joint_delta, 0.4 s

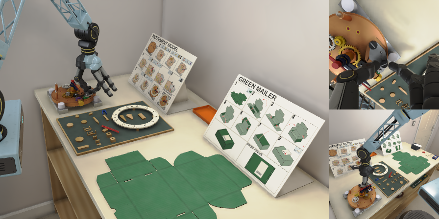R joints -58 35 -7 106 7 39 78, 457 511 86, 0 1 -100, 86 -52 0, 19, tips 0 -22 175, 30 110 169, 0 21 177, -30 110 169. Torso joints 524. Base. Camera 290 -1028 804, 29 83 -47, 95 -31 5

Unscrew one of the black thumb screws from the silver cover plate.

R409514381498606513882495t500501501i500514488m500496501r500514488 B500500500
